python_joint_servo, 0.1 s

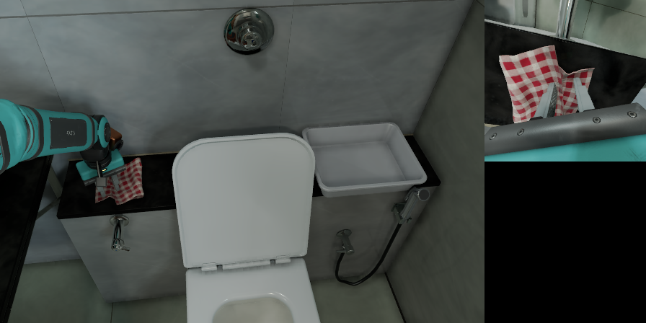R joints 27 27 106 1 46 -31, 729 -344 589, 3 0 -100, -5 100 0, 30. Camera -59 -315 1464, 59 -34 -73, -49 -87 2
arm.servo_j([0.479, 0.463, 1.846, 0.022, 0.799, -0.548])
arm.gripper.move(0.030)

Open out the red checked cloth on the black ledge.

arm.servo_j([0.479, 0.451, 1.842, 0.025, 0.814, -0.550])
